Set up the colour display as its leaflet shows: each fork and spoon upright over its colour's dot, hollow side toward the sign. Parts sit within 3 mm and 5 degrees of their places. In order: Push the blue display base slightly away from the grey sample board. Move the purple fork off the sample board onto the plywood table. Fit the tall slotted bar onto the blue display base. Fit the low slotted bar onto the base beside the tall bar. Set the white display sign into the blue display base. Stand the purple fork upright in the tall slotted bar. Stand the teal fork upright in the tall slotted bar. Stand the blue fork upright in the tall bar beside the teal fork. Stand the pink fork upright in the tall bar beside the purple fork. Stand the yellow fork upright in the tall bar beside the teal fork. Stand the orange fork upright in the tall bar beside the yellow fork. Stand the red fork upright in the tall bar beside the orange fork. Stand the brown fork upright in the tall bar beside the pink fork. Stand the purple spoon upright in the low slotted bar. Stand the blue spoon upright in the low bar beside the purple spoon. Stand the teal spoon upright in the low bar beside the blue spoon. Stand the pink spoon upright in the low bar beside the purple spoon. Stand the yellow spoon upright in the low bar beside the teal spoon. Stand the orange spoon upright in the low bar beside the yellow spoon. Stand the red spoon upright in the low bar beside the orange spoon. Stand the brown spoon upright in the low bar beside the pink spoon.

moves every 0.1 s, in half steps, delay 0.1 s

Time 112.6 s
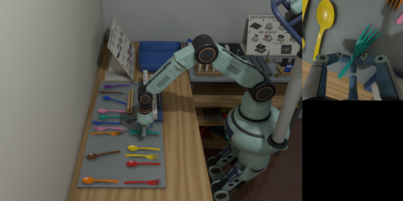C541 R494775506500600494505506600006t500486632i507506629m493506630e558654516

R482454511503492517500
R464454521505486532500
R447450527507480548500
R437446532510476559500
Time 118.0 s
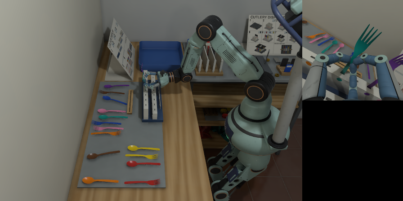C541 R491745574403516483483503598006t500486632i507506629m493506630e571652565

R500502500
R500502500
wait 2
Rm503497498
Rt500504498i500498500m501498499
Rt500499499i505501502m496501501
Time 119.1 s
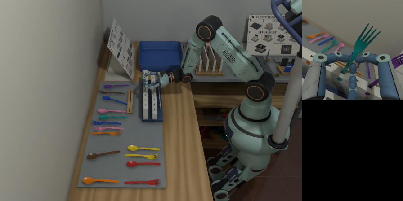C541 R491745574403516483483503598014t500483632i512508632m488508631e571653565

Ri501501500
hold
hold
R511498502
R523492508503500500500
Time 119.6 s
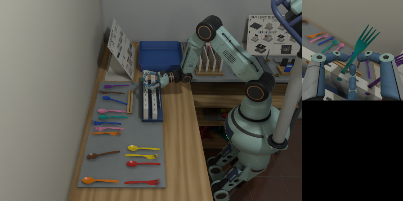C541 R491745574403516483483503598023t500480632i517510632m484510632e571653565

R530478517507502501500
R533464526516504501500
R527438539528510502500m500499500
R516412553540518501500t500498500i502501500m498501500
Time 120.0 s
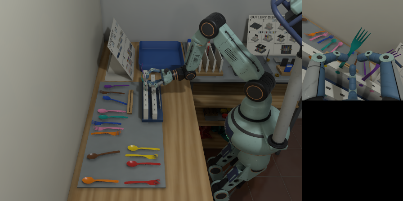C541 R496742577403516484484499599024t500480632i517510632m483510632e576648565

R502402554545520498500
R485402549548522496500
R463416531539522493500
R440432512527520489500
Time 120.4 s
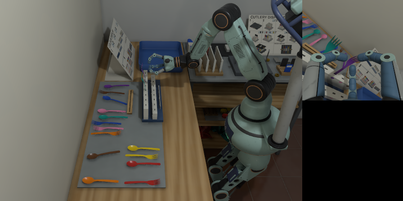C541 R498724588402519502496470595027t500478632i519511632m481511632e588633555

R415452489514518485500
R397472470505518480500
R391500450496516469500
R393526436487514461500
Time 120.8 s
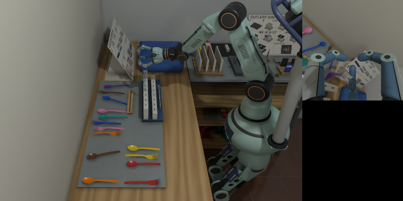C541 R481710589406529521505453588028t500478632i519511632m481511633e589628544

R406550428483512454500
R420566428483510448500
R432578423483508445500
R445586418480508446500
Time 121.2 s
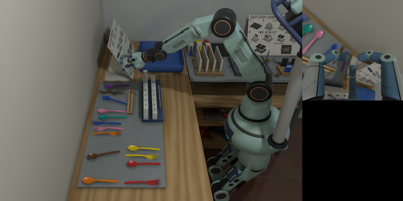C541 R461720575423560524499462593028t500478632i519511632m481511633e577635537

R456590412480510446500
R464592412481512447500
R474590413479512453500
R481590411476512458500
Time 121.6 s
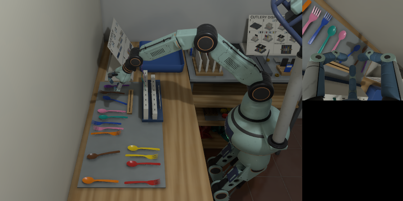C541 R451740556455588517494478597028t500478632i519511632m481511633e559653533

R488590410475512463500
R494590412475510468500
R502586425479506475500
R507578446484504482500
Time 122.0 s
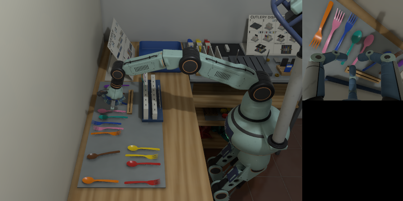C541 R449760536483599502499498600028t500478632i519511632m481511633e545680529

R506562470
R502546489497500497500
R499520499
R499508501
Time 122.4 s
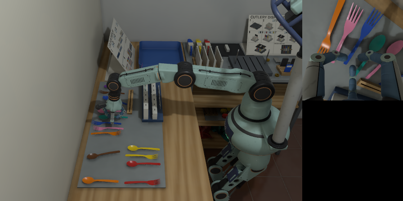C541 R450774528491600495501505600028t500478632i519511632m481511633e541696527

hold
hold
hold
R501508501
R501518501500502500500
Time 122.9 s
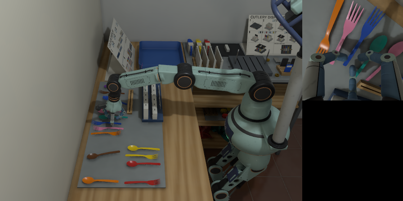C541 R450775528491600495501505600028t500478632i519511632m481511633e541697527

R500522500
R500520500
R500516500
R500510500t500506500i496498500m504498500
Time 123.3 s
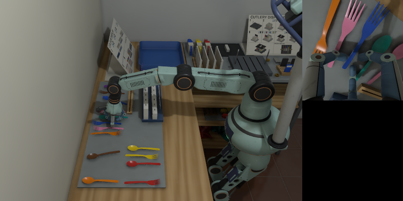C541 R450779528491600495502505600028t500478632i519511632m481511633e541699527

R500508500
Ri496498500m504498500
Rt500499500i499500500m501499500
Rt500501499i497498498m503498498
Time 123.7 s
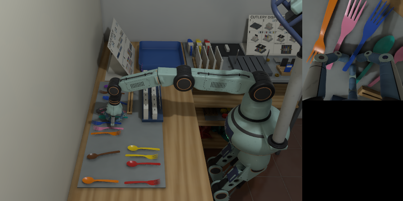C541 R450781528491600495502505600020t500484632i516509632m484509632e541700527

Rt500503498i495497497m505497497
R500502500
R506500500i496498498m504498498
R514500500i498499499m502498499
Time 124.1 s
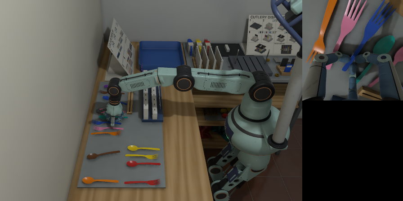C541 R450781528491600495502505600013t500485631i512507630m488508630e541700527

R521500501500498500500i499499500
R527502501t500502499
R530502500
R533502500
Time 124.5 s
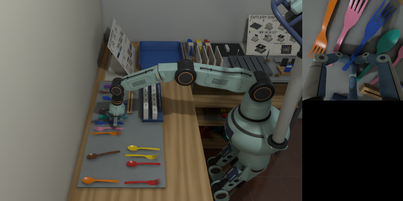C541 R455781528491599495501505600011t500485631i511507630m489507630e542690527

R533502500t500502500i499498500
R533502500499498499500
R530502500
R527502501m501498500
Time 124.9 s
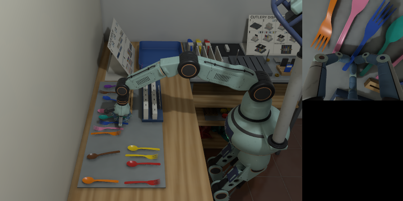C541 R462781528491599495501505600011t500485631i511507630m489507630e545680527

R523502502
R518502501i500499500m500499500
R510502501
Rt500501500i501499501
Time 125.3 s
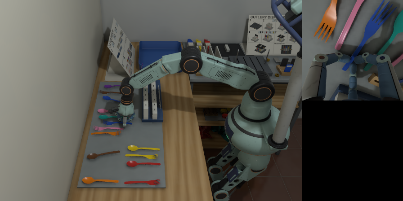C541 R466781528491599495500506600011t500485632i510507630m490507630e547674527

Rt500499500i503500501m497500501
Rt500496501i506502502m494502502
Rt500493501i508504502m492503502
R499502499i507504501m493503501
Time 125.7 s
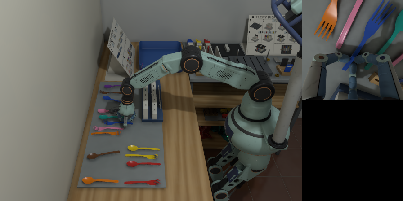C541 R467781529492599495500506600014t500484632i512507631m488508631e547674527

Rm495503501
Ri502501500m496502501
Rm496502501
Rm497502502
